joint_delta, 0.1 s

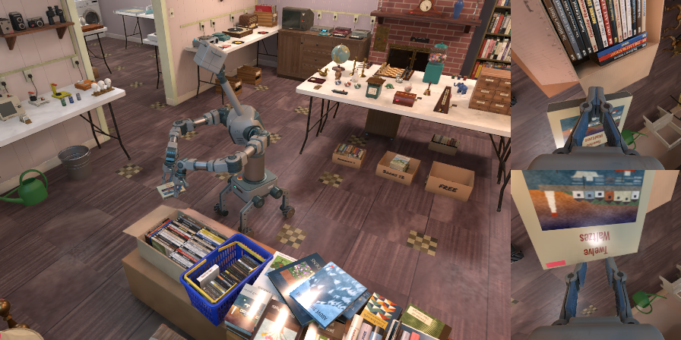R joints 113 13 -91 71 -107 81 155, 708 -35 298, 27 -3 -96, 96 -9 27, 32. L joints 116 27 -96 81 -106 71 143, 722 123 296, 34 -1 -94, 94 -7 34, 0. Torso joints 65. Base. Camera 1367 1784 1637, -51 -66 -56, -79 61 0

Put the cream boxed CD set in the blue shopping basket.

R499497502501501494499499 L499496503500504496500500 B505551516
